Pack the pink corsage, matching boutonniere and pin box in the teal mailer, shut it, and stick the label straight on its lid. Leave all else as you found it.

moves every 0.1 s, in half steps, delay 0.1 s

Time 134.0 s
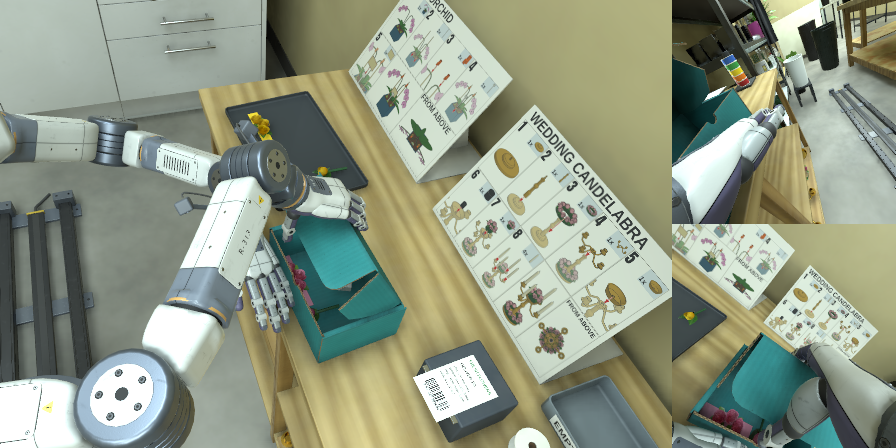C550 R513676395506600505591492542096t515489623i521604625m504606625r487607622l472605602e465640302 L481723384491595469445521581030t555396574i526357597m504347602r482355597l460377584e407703461

R487466495i500487503 Ll498500499
R484462494 Ll498500500
R486464493
R489466494 Ll499499499
R491476495 Ll500501500
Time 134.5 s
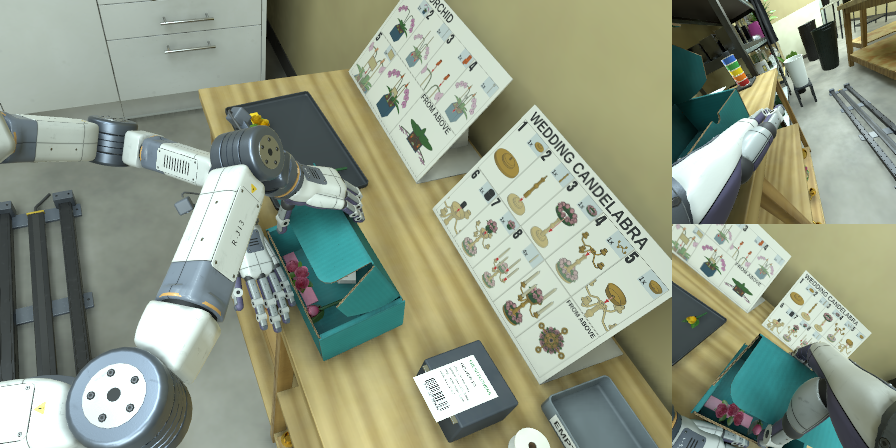C550 R510669393506600505591492542096t515489623i521603625m504606625r487607622l472605602e465637301 L481722384491595469445521581030t555396574i526357597m504347602r482355597l459376584e407703461

Ll501501501
Rm501500500
Ll501499500
Ll501500501
Rm500501500
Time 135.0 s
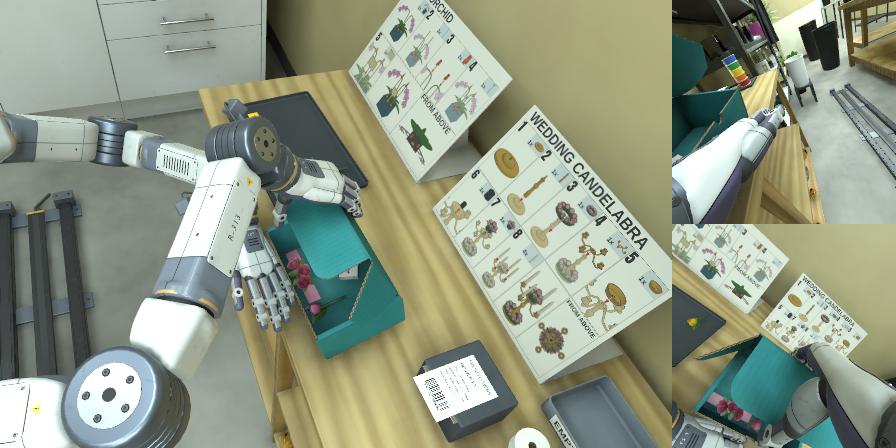C550 R509666393506600504591493541096t515489623i521603625m504606625r487607622l472605602e465635300 L481722384491595469444521580030t555396574i526357597m504347602r482355597l460377584e407703461

Ll500501501
hold
Rt501503501
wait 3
Rt499504501
hold
Ri499488502
hold
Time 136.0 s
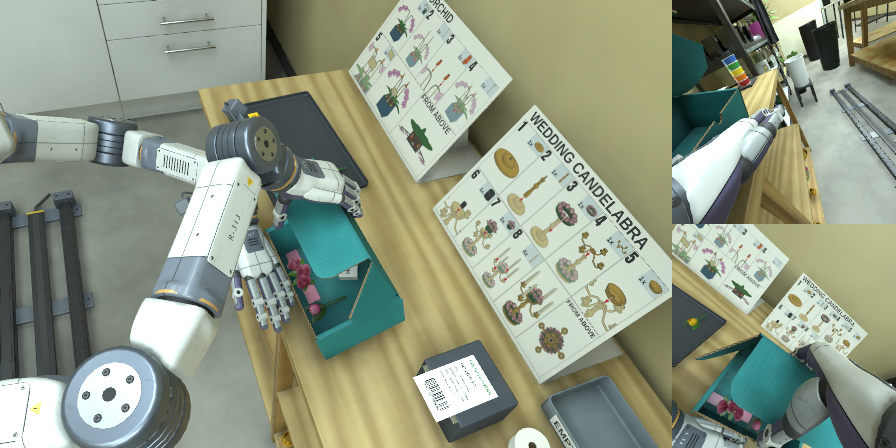C550 R509666393506600504591493541096t516489623i521603625m504607625r487607622l472605602e465635300 L481722384491595469444521580030t555396574i526357597m504347602r482355597l460377585e407703461

hold
Ri499488503
Ri500487503
hold
Ri500488503
hold
Rt499503500
hold
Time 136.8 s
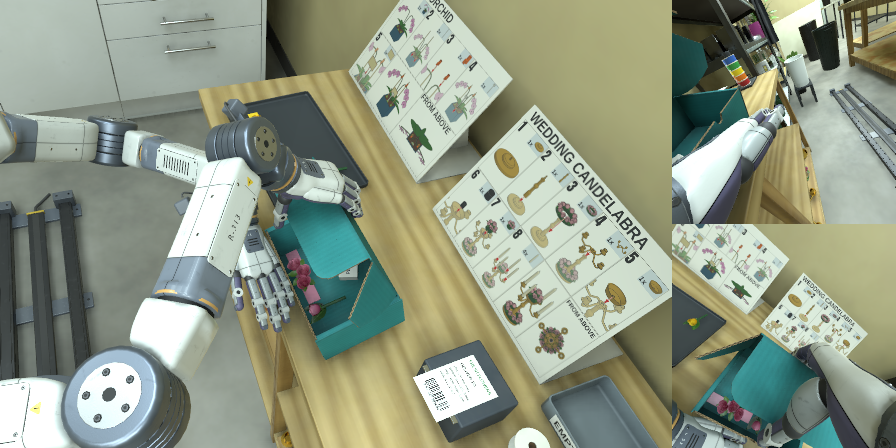C550 R509666393506600504591493541096t515489623i520604625m504607625r487607622l472605602e465635300 L481722384491595469444521580030t555396574i526357597m504347602r482355597l460377585e407703461

hold
Rt500503501
Ri500489502
hold
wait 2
Ri500488503
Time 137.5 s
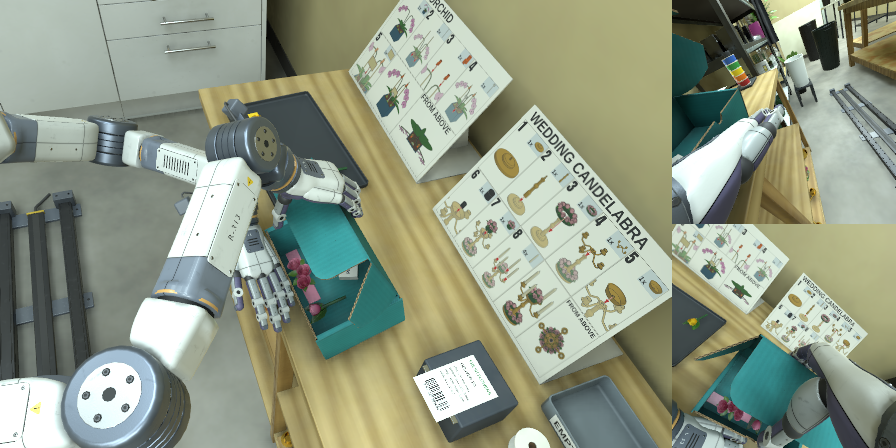C550 R509666393506600504591493541096t515489622i521603625m504607625r487607622l472605602e465635300 L481722384491595469444521580030t555396574i526357597m504347602r482355597l460377585e407703461

hold
Rt500504501i501488503
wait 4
Ri499488503
hold
hold
Ri499488502
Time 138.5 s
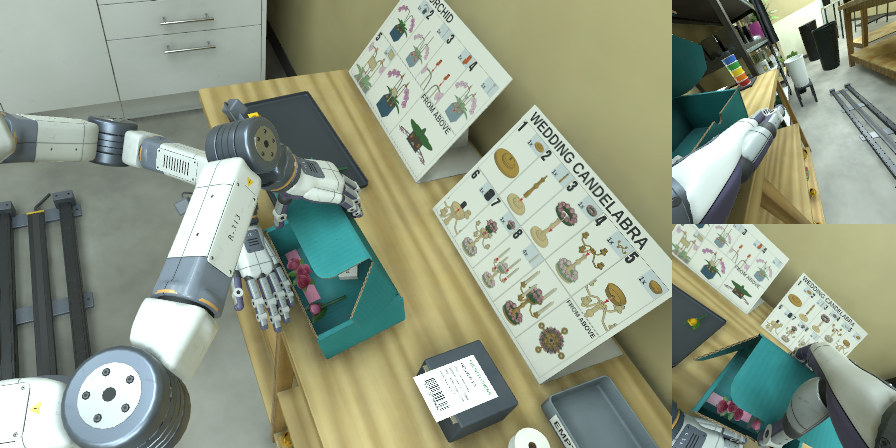C550 R509666393506600504591493541096t515489623i522603625m504607625r487607622l472605602e465635300 L481722384491595469444521580030t555396574i526357597m504347602r482355597l460377585e407703461

Ri499489502
hold
hold
Ri499488503
hold
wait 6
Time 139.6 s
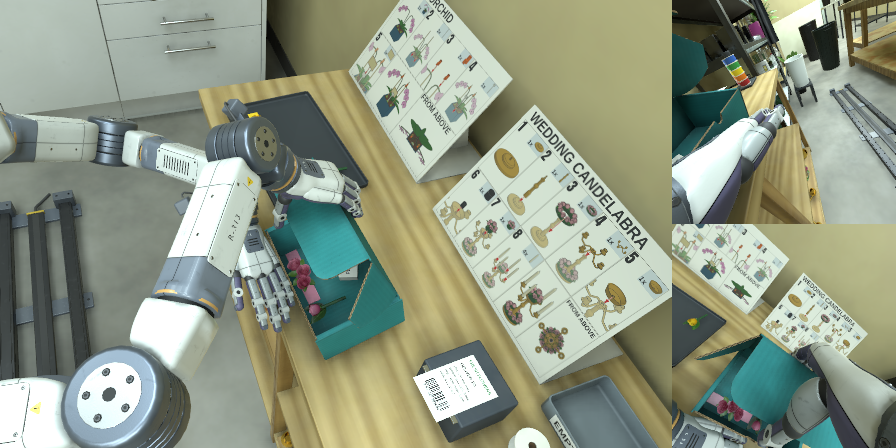C550 R509666393506600504591493541096t515489623i520603625m504607625r487607622l472605602e465635300 L481722384491595469444521580030t555396574i526357597m504347602r482355597l460377585e407703461

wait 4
Ri500488503
hold
hold
hold
Ri501489502
hold
Ri501490502
hold
Ri499489503
Ri499488503
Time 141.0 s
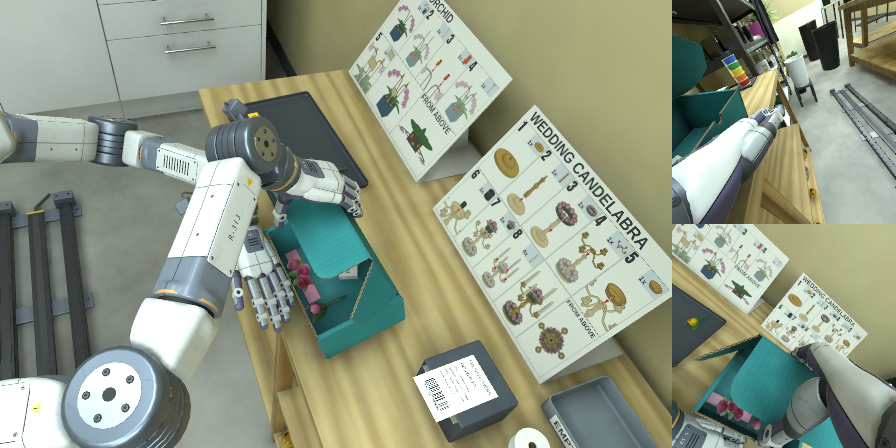C550 R509666393506600504591493541096t515489623i522603625m504607625r487607622l472605602e465635300 L481722384491595469444521580030t555396574i526357597m504347602r482355597l460377585e407703461

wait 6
Ri499488503
hold
Ri499488502
hold
Ri499489502
hold
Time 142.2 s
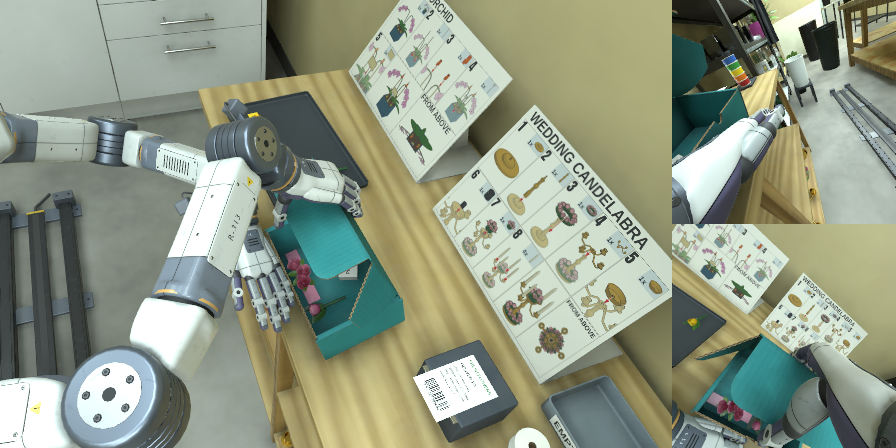C550 R509666393506600504591493541096t515489623i521603625m504607625r487607622l472605602e465635300 L481722384491595469444521580030t555396574i526357597m504347602r482355597l460377585e407703461

Ri499488503
R500500500i500488503
R509502505498500505500
R519506509495500509500
R525510513494500511500
R526512515494500511500i500489502
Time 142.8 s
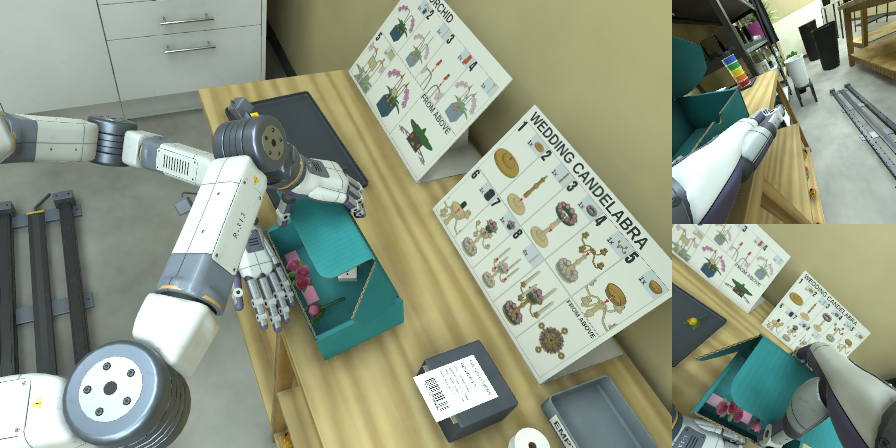C550 R512667394502600503591497541096t515489623i521602625m504607625r487607622l472605602e464636305 L481722384491595469444521580030t555396574i526357597m504347602r482355597l460377585e407703461

R524512514494500511500
R524512514493500510500
R525512513493500510500
R524514514496500511500i499490502
R523514512496500511500i499490502
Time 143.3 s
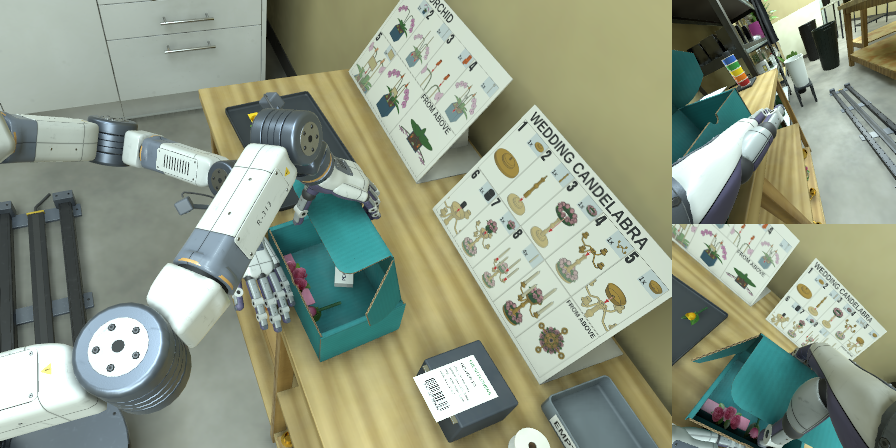C550 R517670397494600498591507542096t515490623i521600626m504607625r487607622l472605602e462637314 L481722384491595469444521580030t555396574i526357597m504347602r482355597l460377585e407703461

R519512509495500509500
R511506506
hold
R502506499
hold
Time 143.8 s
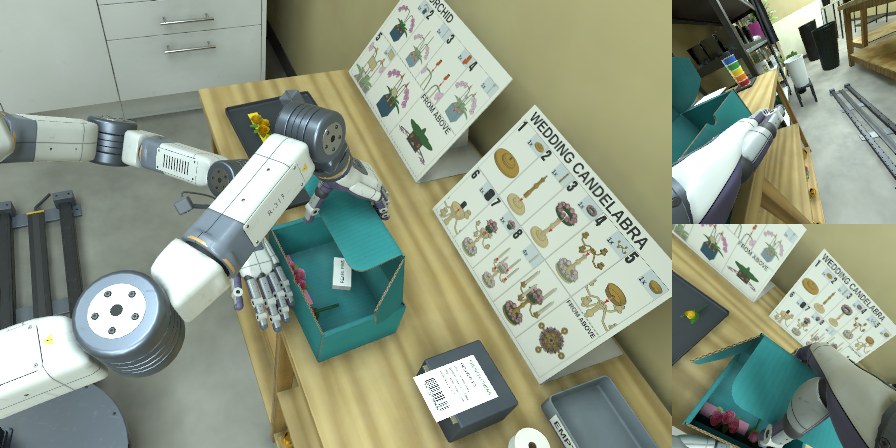C550 R521671399488599496590512542096t515490623i520599626m504607625r487607622l472605602e460638323 L481722384491595469444521580030t555396574i526357597m504347602r482355597l460377585e407703461

Ri500492502
Rt501503501
hold
Ri500493501
Rt501503500i500494501
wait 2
Rt501503501
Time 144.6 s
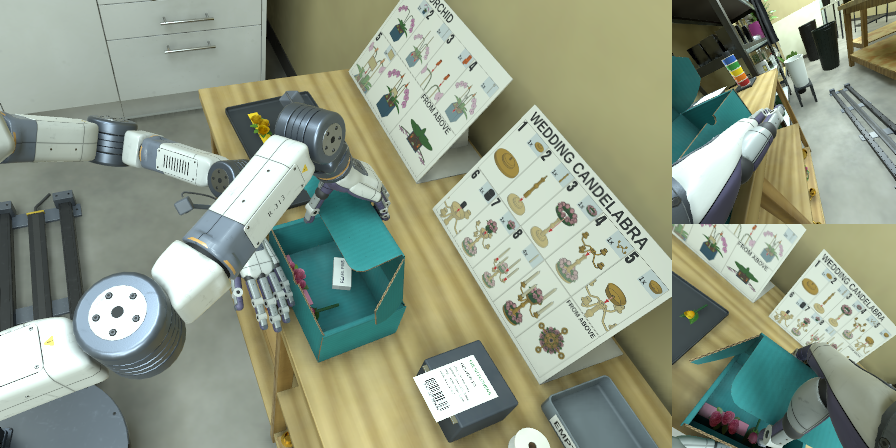C550 R521672399489599496590512541096t516491622i521598626m504607625r487607622l472605602e460638323 L481722384491595469444521580030t555396574i526357597m504347602r482355597l460377585e407703461

hold
hold
Ri500495501
hold
Rt500503501
hold
hold
Rt500504501
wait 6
Rt500498501i500508498
Rt499493499i500515495m500504498r500501499
Rt500484493i500520490m500511493r500508495l499504497
Rt502480488i500521486m500519487r500513492l499512491
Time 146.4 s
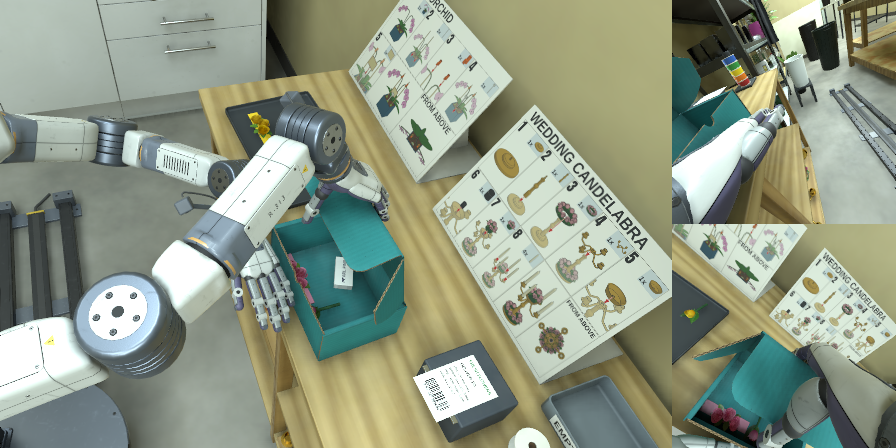C550 R521672399488599495590513541096t515485622i521609623m504608624r487608621l472605602e460638323 L481722384491595469444521580030t555396574i526357597m504347602r482355597l460377585e407703461

Rt502482488i500518486m500519486r500521485l499515488
Rt499489490r500515488l498515486
Rt497495494i500506493m500507494
Rt496498495r500504496l499506493
Rt497499497
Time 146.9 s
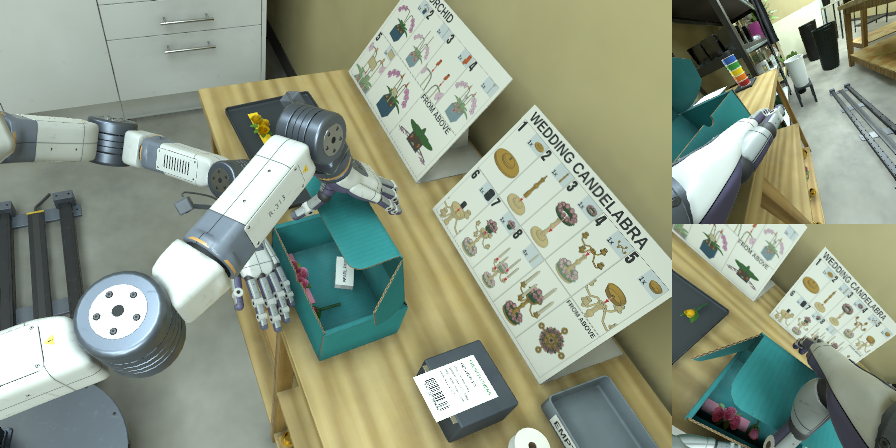C550 R521672399488599495590513541096t515464607i521629607m504630609r487629606l469623586e460638323 L481722384491595469444521580030t555396574i526357597m504347602r482355597l460377585e407703461

R499490498t499499497
R497472497
R494456496t501500499
R493448494t502499499
R501436487t502499500 L505500502
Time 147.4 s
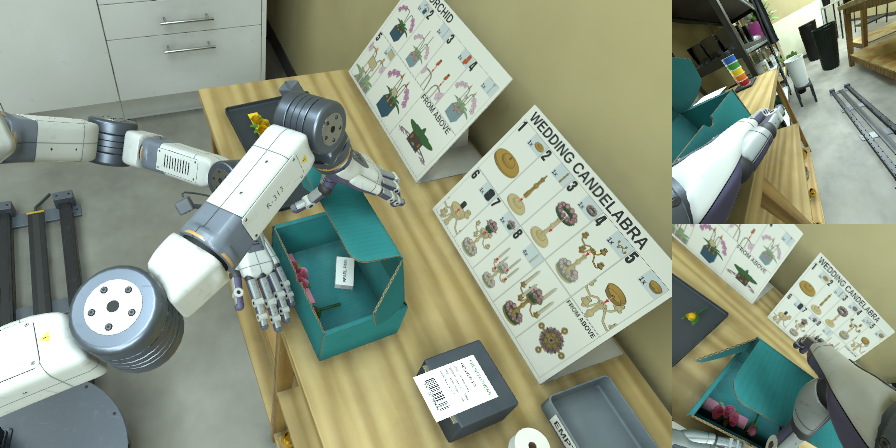C550 R520666398488599495590513541096t513464605i521630607m504631608r487630604l469625583e459636323 L481722384491595469444521580030t555396574i526357597m504347602r482355597l460377585e407703461

R514424476501500502500 L517500508
R525422463508504503500t501500501e485452500 L527500512
R528436450520510504500e503460457 L530500513
R530454439528514505500 L513498514
R524474437534516507500 L485492515
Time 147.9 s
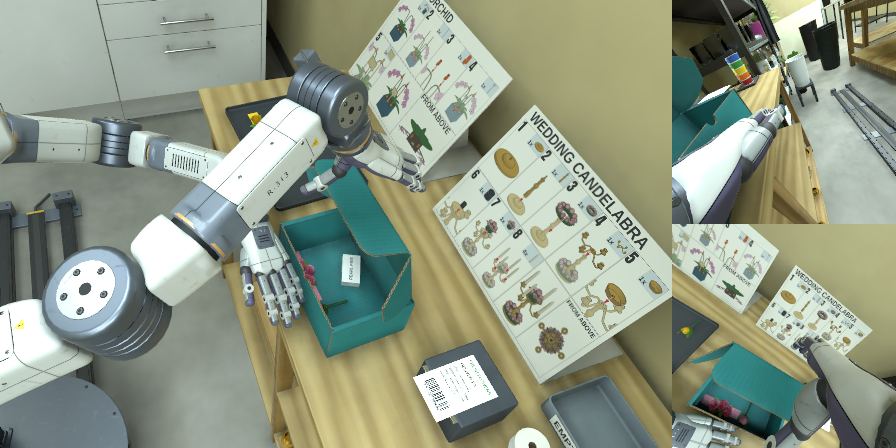C550 R525647388486599508592511537096t515464606i521630607m504631608r487630604l469625583e458625317 L486722387491594469444521580030t555396574i526357597m504347602r482355597l460377586e410702460

R521484438534516507500 L457486532502494499500
R519486444534516507500 L438478556504484498500
R516486447534516507500 L431474577507476497500
R517486444536518508500 L434472588511468495500
R518490442536518508500 L440472590512464497500
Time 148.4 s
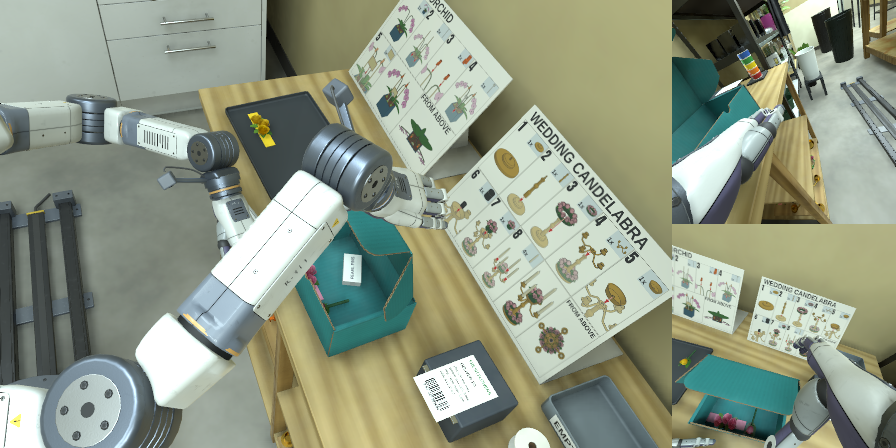C550 R530643376483592536596507527096t515464606i521630607m504631608r487630604l469625583e463630296 L473717400497596471435520573030t555396574i526357597m504347602r482355597l460377585e396699471

R520492441536518508500 L441472590512462497500
R518494448534516507500 L450472579508464499500
R518502452534516507500 L464472566503462501500
R519512459535516509500 L481474550495462504500
R520522462536516508500 L499476533487462506500
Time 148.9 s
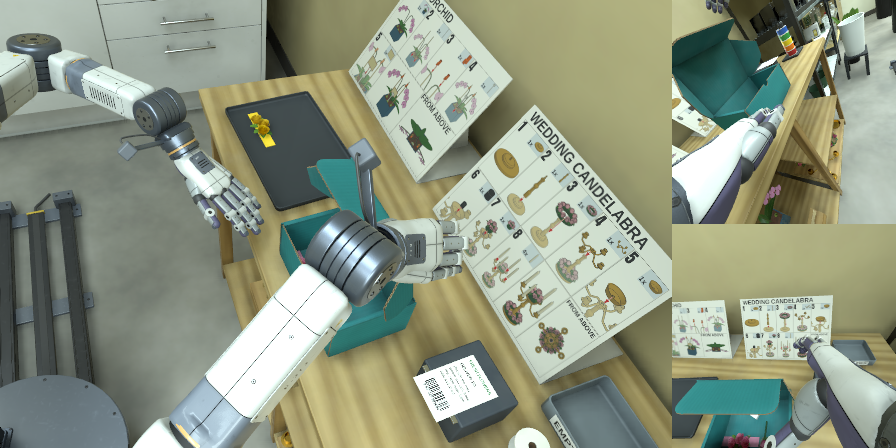C550 R535642362486572568599507513096t515464606i521630607m504631608r487630604l469625583e464642273 L461709422507597478412517545030t555396574i526357597m504347602r482355597l460377585e368674487

R518528468536516506500 L513478518484464507500
R518534472536516506500 L519480509482466508500
R517536475535516509500 L522480505480466509500
R519536474535518509500e484548459 L524480505480466509500
R517536475536518506500 L523480503479466507500
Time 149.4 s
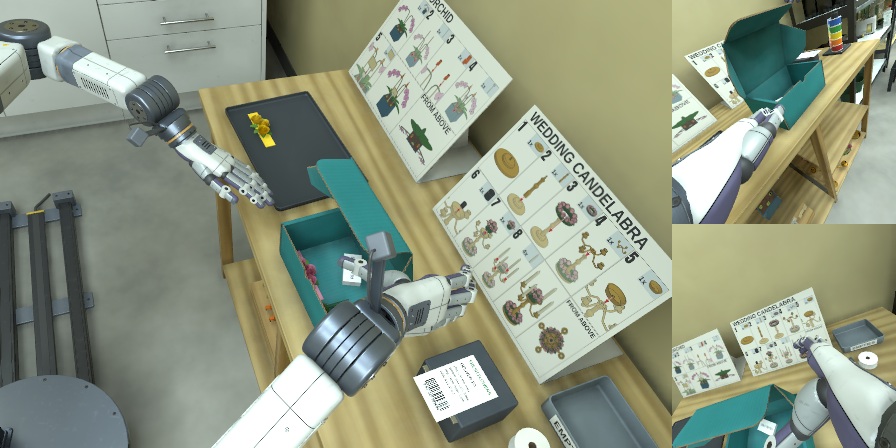C550 R540649356494546589599511501096t515464606i521630607m504631608r487630604l469625583e461656261 L466704424509593464402515512030t555396574i526357597m504347602r482355597l460377585e367673488

R518538477536516506500 L523480503479466507500
R519542483536516506500 L523480503477466508500
R521544493535516509500 L526480504477468508500
R521548504535516509500 L528480503476468506500
R523550512534518507500 L531480501477468502500
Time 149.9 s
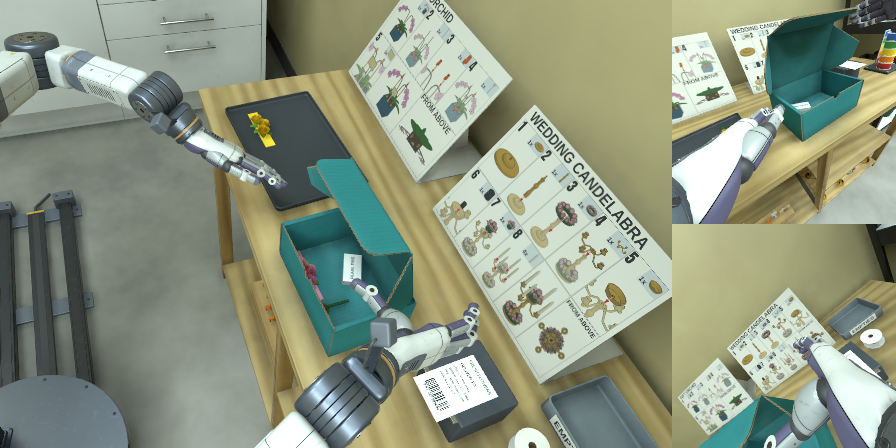C550 R545657352505520598598518492096t515464606i521630607m504631608r487630604l469625583e457667257 L472699424515586451402508484030t555396574i526357597m504347602r482355597l460377585e370677487

R523550516531516506500 L536480502473468499500
R519540518526512504500 L538478501472470497500
R513526514517508503500 L542478501472472495500
R505512506 L545478502473474493500
L547480501472474491500
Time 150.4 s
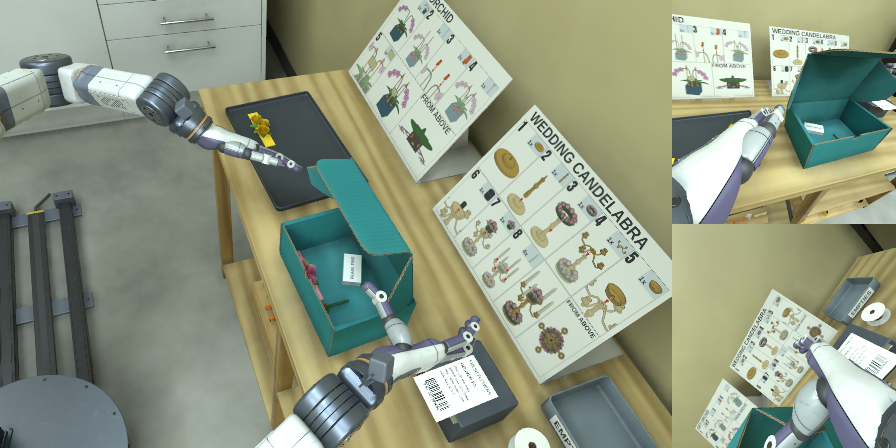C550 R550666356515498599596525486096t515464606i521630607m504631608r487630604l469625583e456679261 L484692424534570437411502454030t555396574i526357597m504347602r482355597l460377585e377688482

L546480499471474489500
R500500500500500500500 L548480498469472490500
L548480498470472492500
L546480499472474491500e536544464
Re501494497 L546478499471474489500e535542460
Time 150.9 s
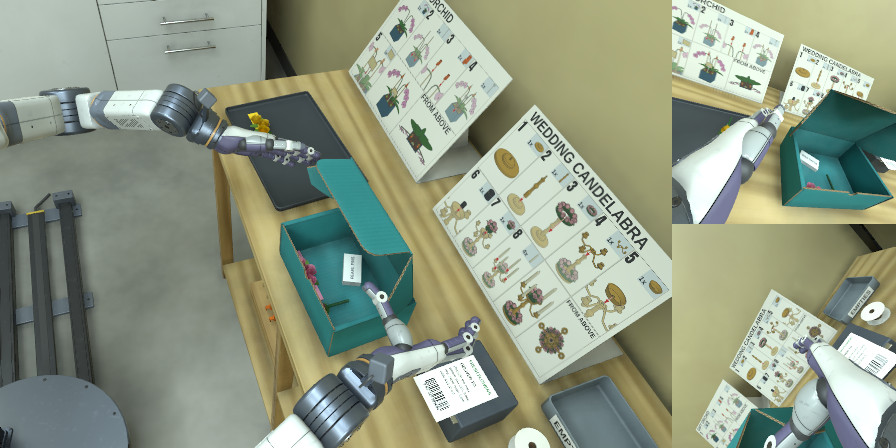C550 R550666356515498599596525486096t515464606i521630607m504631608r487630604l469625583e456679261 L495686424553551432423495436030t555396574i526357597m504347602r482355597l460377585e383698475

L546474499470476487500
L547472501469476485500
L547470501470478483500
L547468501470478483500
R500500500 L545466502472478482500
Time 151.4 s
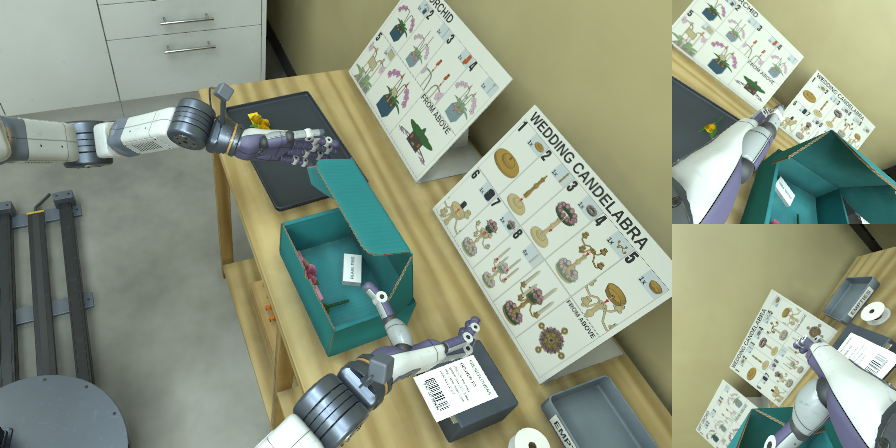C550 R550666356515498599596525486096t515464606i521630607m504631608r487630604l469625583e456678261 L509677424573521435437484424030t555396574i526357597m504347602r482355597l460377585e395712460

L545466502471478480500
L539470500473480484500
L533476501478484486500
L522484501487490490500
L509494500494496496500
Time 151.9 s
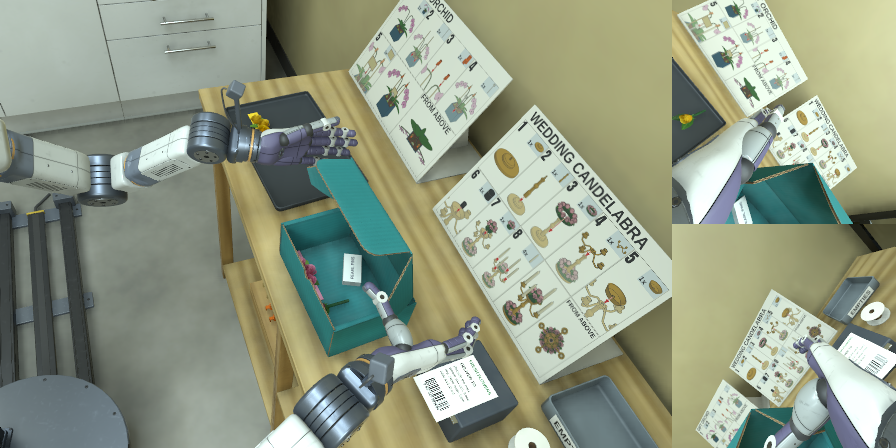C550 R550666356515498599596525486096t515464606i521630607m504631608r487630604l469625583e456678261 L519669425584499445447476419030t555396574i526357597m504347602r482355597l460377585e404719445

hold
hold
hold
Rt505503502i500501500
Rt533524511i502504498m500504500r500502500
Rt560557505i504509494m500511500r499502500l498500501
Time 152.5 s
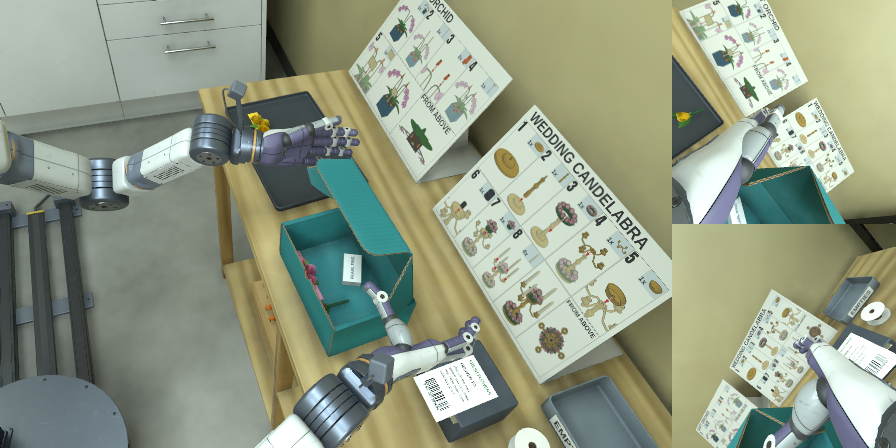C550 R550666356515498599596525486096t523468610i521631606m504631608r487631604l469625583e456678261 L519669425584498446447475419030t555396574i526357597m504347602r482355597l460377585e404719445

Rt563588487i505511492m500516498r497509497l495499501
Rt530604465i504507494m500518493r496509496l492498502
Rt489590459i502504497m500511495r496510494l493498501
Ri501502498
Rt475525491m500501500r499503498
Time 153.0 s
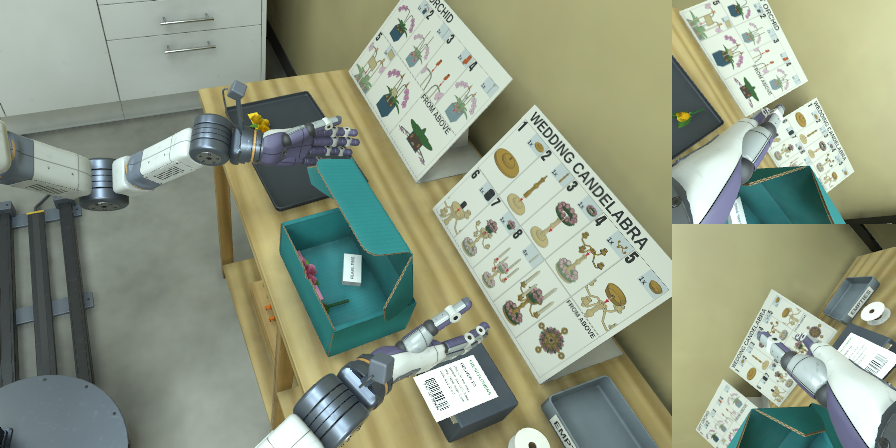C550 R550666356515498599596525486044t576589579i526642598m504653602r483643599l461623585e456678261 L519669425584498446447475419030t555396574i526357597m504347602r482355597l460377585e404719445

Rt487508498r500501499
R495500509t492504500
R486502524500498500500t496502500
R475504542500496500500 L500498491
R465504555500494500500 L502496475500504500500e509498496
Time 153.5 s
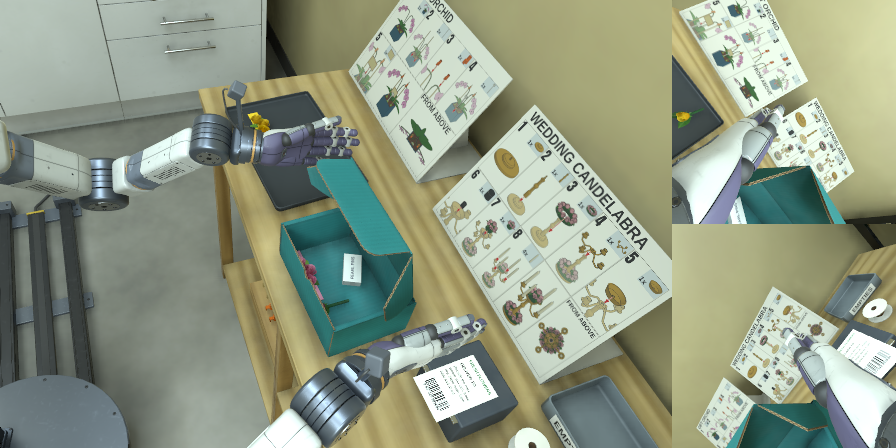C550 R547667360514498599596525487029t556604574i527643597m504653602r483645597l460622585e457680262 L519669425584498446447475419030t555396574i526357597m504347602r482355597l460377585e405719444

R464504556500494500500 L503492462500506500500e513498494
R468504547 L504490459500508500500
R474498536503494501500t501499500 L502490460497508499500
R475492528504490500500 L501490462497510499500
R473484523505488502500t500500501 L497482464495510498500
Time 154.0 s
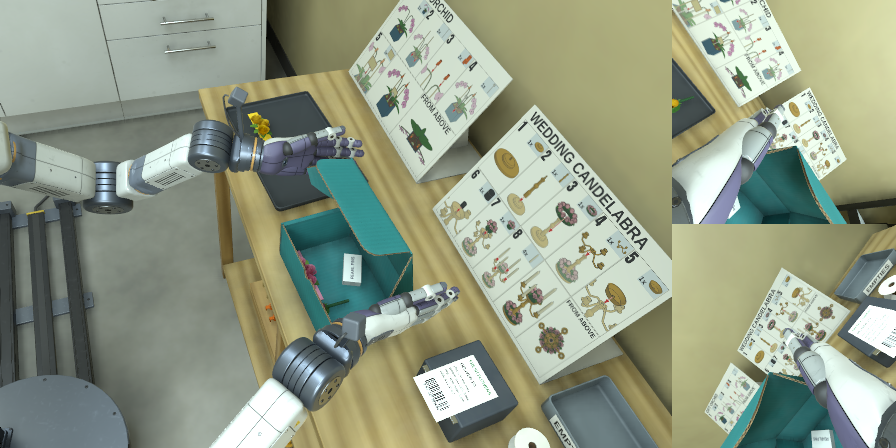C550 R539667372508497600597525493030t556604574i527643597m504653602r483645597l460622585e457683267 L520667415580497440442474423030t555396574i526357597m504347602r482355597l460377585e408718442

R471476518508492503500 L493474466492510497500
R471468513509494505500l500499501 L492468467489506496500
R473462512509496505500e502494499 L491462469489504496500
R476464515508496503500 L497464473492504497500
R480476520505498502500l500499501 L503476472
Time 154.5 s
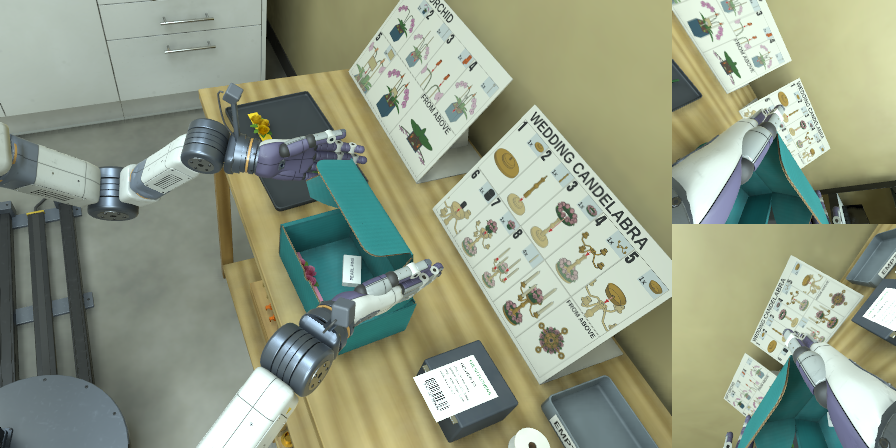C550 R532659375503490599596529500030t556604575i527643597m504653602r483645597l460623585e457682267 L518658407577490436437471428030t555396574i526357597m504347602r482355597l460376584e412718438

R482492523l500499501 L506494473499502498500l501501501e511498486
R485506520502498499500l500499502 L505508476498502496500e500506489
R482516513l499499502 L495516480l501503503
R478524505r499499502l499499502 L487522482l500503503
R473526499r499499502l499497504 L481526482r499501502
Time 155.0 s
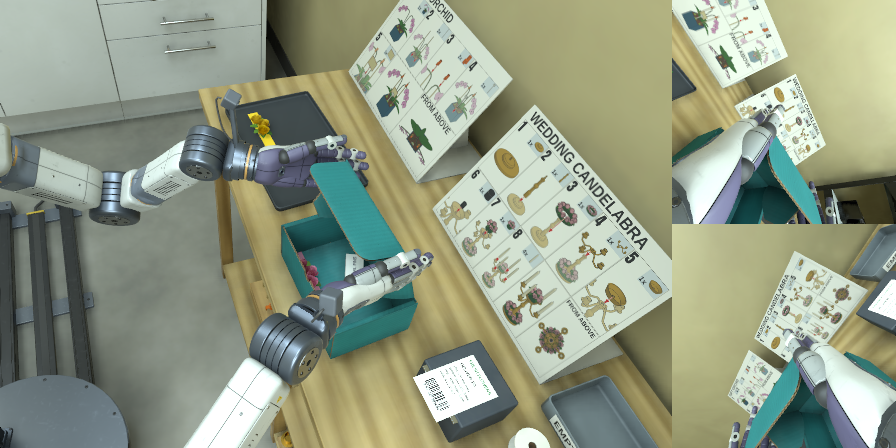C550 R528660378503490599596528500030t556604575i527643597m504653602r483647594l460626582e456686268 L517660402576489436436471428030t555396574i526357597m504347602r483353595l460375581e412719435

R470524496502498505500r498498503l499498503 L477524482497502503500
R475522498501498508500r498496505 L482522484r498502503l499503504
Rl499497503 L493512490r498503504l499503505
Rr497495506l499497504 Ll499504505
R497506508r496495506 Lr497503504l500505507
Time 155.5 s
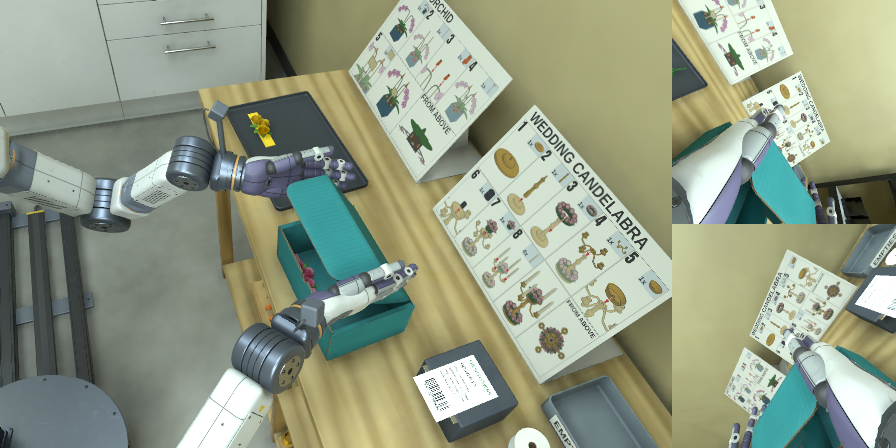C550 R524663376504491599595530499030t556604575i527643597m504653602r484648594l460625583e454690266 L513663400577491437437470428030t555396574i526357597m504347602r484352594l460375582e409722434

Rr496494506l499497504 Ll500506507
Rr495494506 Lr497504504l499505506
Rr495494507l500496505 L504504494496504500500r497504505
Rl500496504 Lr497504504
Rr495494506 Lr497504504l500504504
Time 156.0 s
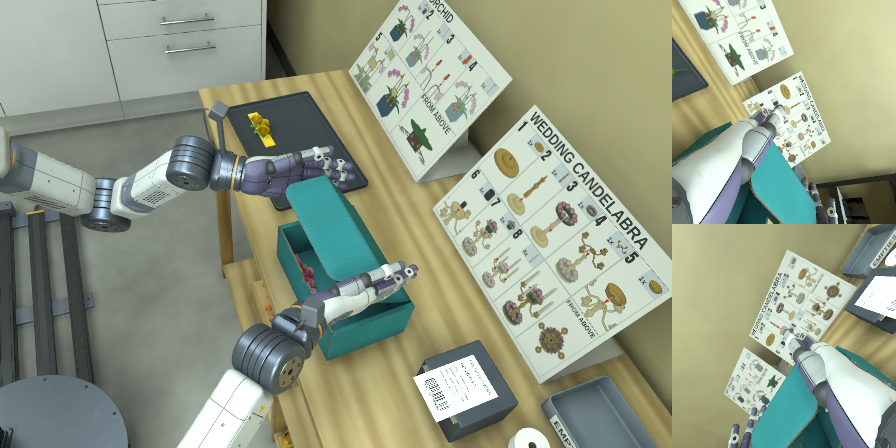C550 R524663376504491600596530499030t556604575i527643597m504653602r484646596l459623585e454690266 L513663400577491437437470428030t555396574i526357597m504347602r483353595l460377585e409722434

Rr495495506l500496503 Lr497504504
Rr495495505l500498501 Lr497505505
Rr495495505l501499500 Lr497505505
Rr495495505l501499499 Ll500504503
Rr495495505l501500499
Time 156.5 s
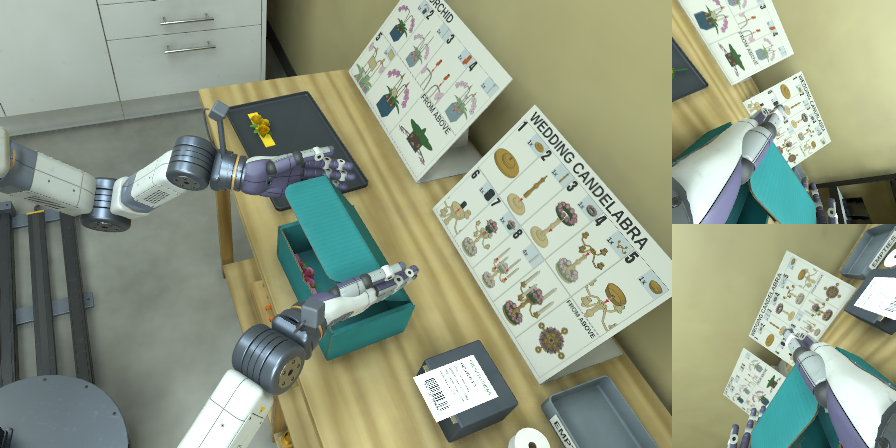C550 R525664376504491600596530499030t556604575i527643597m504653602r483645597l460620588e454690266 L513664400577491437437470428030t555396574i526357597m504347602r483355597l460378586e409722434

Rr495494505l501500498 Lr497505505
Rr495494506l501500498
Rl501498500 Ll501502503
Rr495494506l501499500 Lr497504504
hold
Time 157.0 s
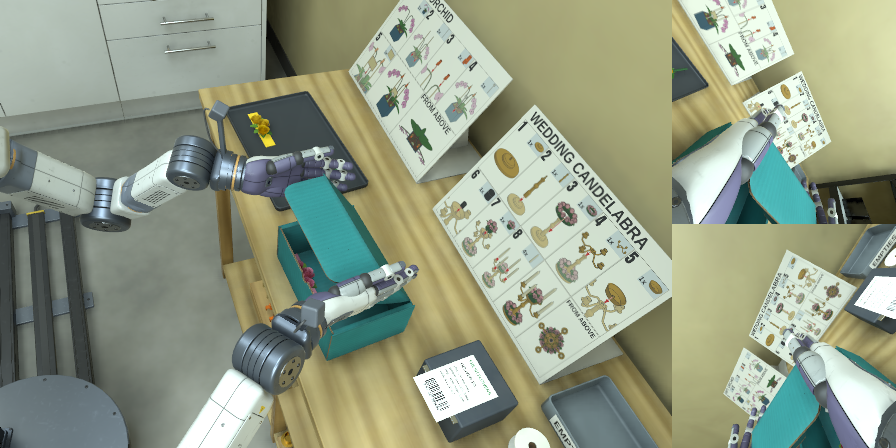C550 R524663376504491600595530499030t556604575i527643597m504653602r482645597l459622583e454690266 L513664400577491437437470428030t555396574i526357597m504347602r482356598l460378586e409722434

R491506509502496505500 L499506492494502501500l501503503
R482516504500496509500l502499502 L490514487494502505500r497504504
R476526500499496512500r495494507l502499503 L483524481493504510500
R473534499498496514500r495494507 L480532480492504512500r497503504
R476538500495496518500r495494506 L484536483490504513500l501502503e486510493
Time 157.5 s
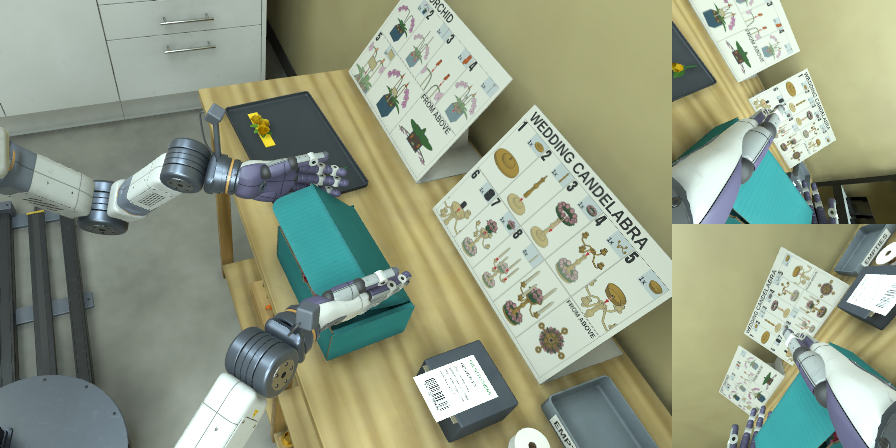C550 R522667374504494600594533498030t556604575i527643597m504653602r483645598l460624582e453691264 L510667399577494437439466428030t555396574i526357597m504347602r483356598l460378586e408723433

R479538503496494520500r495495505l501498503 L489536485489502516500e489508494
R484532507497494517500r494495505l501498503 L492532488490502513500r495504504
R488520508 L497520488493504508500l502503503
Rr493496504l501497504 Lr494503503l503503503
R495506509r493496504 Lr493502502
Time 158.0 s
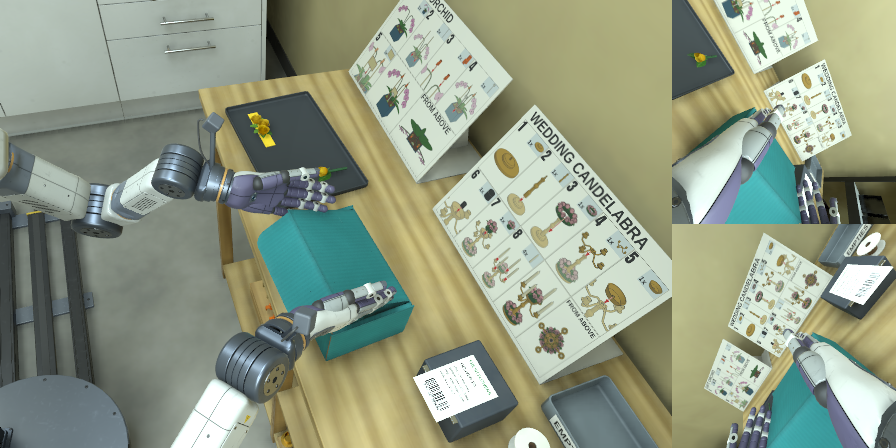C550 R519673373504499600591541497030t556604575i527643597m504653602r484643600l460625582e451691261 L508673397578499437443458430030t555396574i526357597m504347602r485357599l459377584e405725432

Rr492496503l502497505 Lr492502502l503503504
R498502510l502496505 L504498494495502498500l504503505
R500492511505496502500r492498501l502494507 L507488497496500495500r492502502l504504505
R506482513508496499500r492498501l502494508e509490505 L511478500499500492500r492503502l504504505
R510476513511496495500r492498501e508492507 L516474502500502489500r492503502l504505505
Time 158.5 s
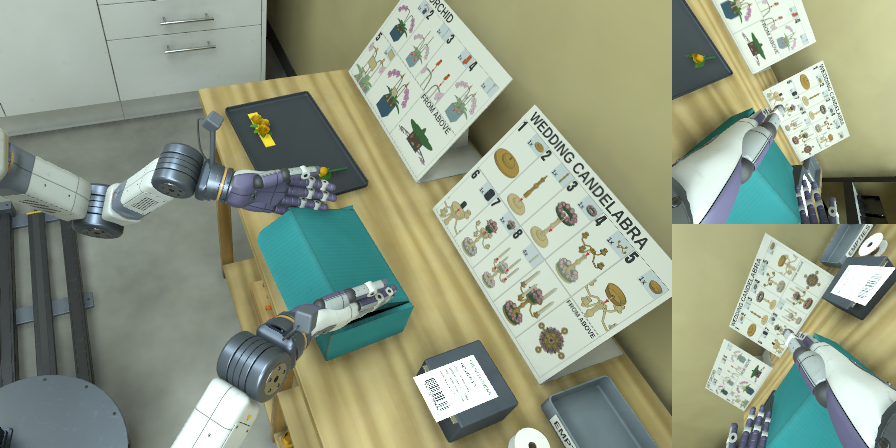C550 R519671374503499600591541497030t556604575i527643597m504653602r483643599l459623584e452690261 L508671397578498438443459429030t555396574i526357597m504347602r483355598l459377585e406724432

R513480510510496493500r493498501l503495506 L514476507500502489500l504503503
R513486501l502497504 L505482515
R515492489l502497503 L495490524l504502502
R514492478503498503500r496500500 L487490530496502502500r497502503l504500501
R513490470500498504500 L482490534498502505500
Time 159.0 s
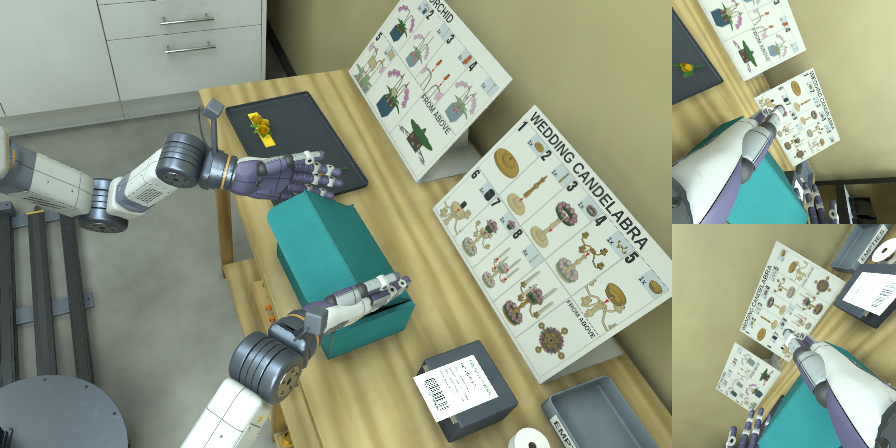C550 R523666372502495600593537500030t556604575i527643597m504653602r477642600l461620589e453687261 L509666401578495437440463429030t555396574i526357597m504347602r477358599l462380588e407723434

R508480459495498504500r503502498 L478484538501508508500r503499499l500499500e493476553
R503470453487496501500r506502498l499503497 L479484540508516512500r505497497l497498498
R492468468477492493500r506502498l499504496 L491490533515526515500r505497497l497498497
R487468486469490485500l499503496 L502500525518530516500r503497496l497498497
R486470493468488482500l499501498 L507502521520532515500r501498497
